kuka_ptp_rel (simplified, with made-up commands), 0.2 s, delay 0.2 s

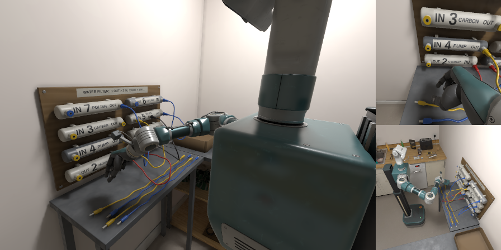R joints 79 36 -90 107 40 -59 106, 586 35 128, 9 50 -86, 98 -20 -1, 11, tips 15 29 124, 15 65 125, 6 44 75, -9 40 66, -22 39 59. Torso joints 693. Base. Camera 7 312 505, 58 -77 -27, -79 -61 5

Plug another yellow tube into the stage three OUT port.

PTP_REL {A1 -1.67, A2 -1.00, A3 -0.57, A4 -2.44, A5 0.22, A6 3.45, A7 -2.33}
GRIP(10.9)
